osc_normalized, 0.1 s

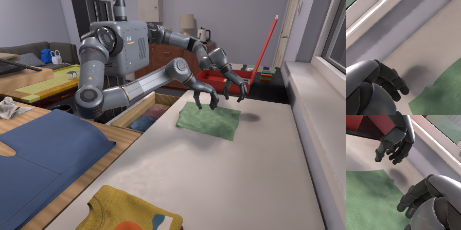R 527 -101 837, 14 7 -99, 91 38 16, 34, tips 17 22 124, 26 72 125, 6 72 125, -15 72 121. L 634 47 832, 2 -1 -100, -99 13 -2, 42, tips 17 -18 124, 26 -76 125, 6 -76 125, -15 -76 121. Base. Camera 673 -876 1199, -33 82 -47, 93 37 0

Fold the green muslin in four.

[0.074, -0.065, -0.022, -0.004, 0.028, -0.080, 0.22, 0.000, 0.000, 0.000, 0.001, 0.009, 0.000, 0.000, 0.000, 0.000, -0.001, 0.009, 0.000, 0.001, -0.011, -0.020, -0.001, 0.000, 0.021, 0.13, 0.000, 0.000, 0.000, 0.000, 0.000, 0.000, 0.000, 0.000, 0.000, 0.000, 0.000, 0.000, 0.000, 0.000, 0.000]
